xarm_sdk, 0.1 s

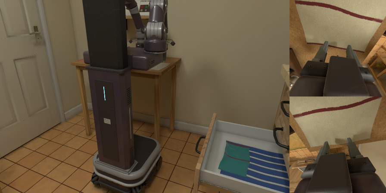R 432 -91 832, -1 0 -100, 100 0 -1, 60. L 435 97 832, 0 1 -100, -100 1 0, 61. Base. Camera -1015 -653 1167, 83 41 -38, 44 -90 -2
right.set_servo_cartesian([432.3, -91.3, 831.8, -179.4, 0.0, 89.7])
right.set_gripper_position(543)
left.set_servo_cartesian([435.4, 96.6, 832.3, -180.0, 0.3, -90.6])
left.set_gripper_position(551)
base.move(0.0, 0.0, 0.0)

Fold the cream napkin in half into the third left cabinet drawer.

right.set_servo_cartesian([433.1, -90.3, 808.9, -179.9, 0.0, 90.2])
left.set_servo_cartesian([436.3, 96.6, 809.4, -179.9, 0.3, -90.6])
